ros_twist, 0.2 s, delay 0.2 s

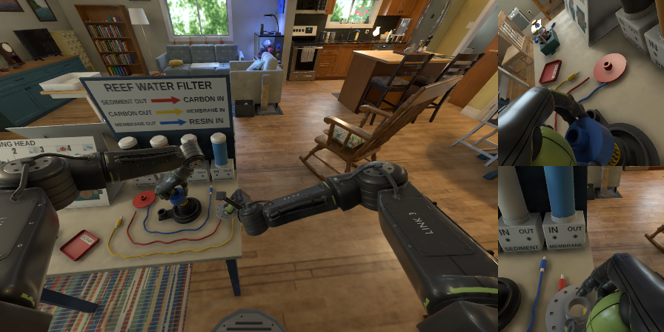R 469 82 93, 17 58 -80, 96 -27 1, 17, tips 15 24 124, 15 66 125, 6 45 62, -10 43 56, -22 41 51. L 504 278 120, 2 0 -100, 13 -99 1, 49, tips 16 -13 125, 25 -77 126, 7 -78 125, -10 -43 56, -22 -42 51. Base. Head 0 42. Camera 107 2 626, 74 0 -67, 0 -100 0

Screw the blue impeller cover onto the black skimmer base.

right_twist: {linear: {x: 0.000, y: 0.000, z: 0.000}, angular: {x: 0.00, y: 0.00, z: 0.00}}
right_gripper: {position: 0.001}
right_thumb: {thumb_x: 0.000, thumb_y: 0.000, thumb_z: 0.000}
right_index: {index_x: 0.000, index_y: 0.000, index_z: 0.000}
right_middle: {middle_x: 0.000, middle_y: 0.000, middle_z: 0.000}
right_ring: {ring_x: 0.000, ring_y: 0.000, ring_z: 0.000}
right_little: {little_x: 0.000, little_y: 0.000, little_z: 0.000}
left_twist: {linear: {x: 0.009, y: -0.022, z: -0.017}, angular: {x: 0.00, y: 0.00, z: 0.00}}
left_gripper: {position: 0.035}
left_thumb: {thumb_x: 0.000, thumb_y: 0.000, thumb_z: 0.000}
left_index: {index_x: 0.000, index_y: 0.000, index_z: 0.000}
left_middle: {middle_x: 0.000, middle_y: 0.000, middle_z: 0.000}
left_ring: {ring_x: 0.000, ring_y: 0.000, ring_z: 0.000}
left_little: {little_x: 0.000, little_y: 0.000, little_z: 0.000}
cmd_vel: {linear: {x: 0.000, y: 0.000}, angular: {z: 0.00}}
head: {pan: 0.00, tilt: 0.00}
